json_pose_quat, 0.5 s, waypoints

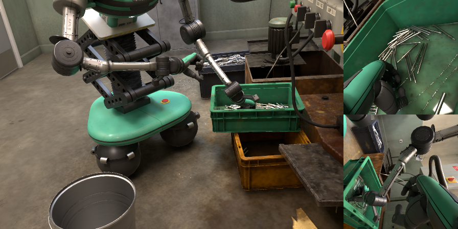R 387 133 478, 40 68 -61, -64 69 34, 13, tips 18 27 106, 17 66 108, 6 43 74, -10 40 66, -21 39 59. L 422 369 177, 1 0 -100, 16 -99 0, 5, tips 18 -32 106, 18 -61 107, 6 -43 74, -10 -40 66, -21 -39 60. Camera 1310 -720 952, -72 52 -46, 62 77 -10
{"right": {"position": [0.387, 0.133, 0.478], "rotation": [0.323, -0.262, 0.859, 0.298], "gripper": 0.013, "thumb": [0.018, 0.027, 0.106], "index": [0.017, 0.066, 0.108], "middle": [0.006, 0.043, 0.074], "ring": [-0.010, 0.040, 0.066], "little": [-0.021, 0.039, 0.059]}, "left": {"position": [0.422, 0.369, 0.177], "rotation": [0.002, 0.997, 0.078, 0.006], "gripper": 0.005, "thumb": [0.018, -0.032, 0.106], "index": [0.018, -0.061, 0.107], "middle": [0.006, -0.043, 0.074], "ring": [-0.010, -0.040, 0.066], "little": [-0.021, -0.039, 0.060]}}

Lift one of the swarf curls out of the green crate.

{"right": {"position": [0.387, 0.133, 0.477], "ring": [-0.009, 0.040, 0.066], "little": [-0.021, 0.040, 0.059]}, "left": {"position": [0.422, 0.369, 0.176], "rotation": [0.003, 0.997, 0.078, 0.007], "gripper": 0.000, "thumb": [0.018, -0.037, 0.106], "index": [0.019, -0.053, 0.108]}}
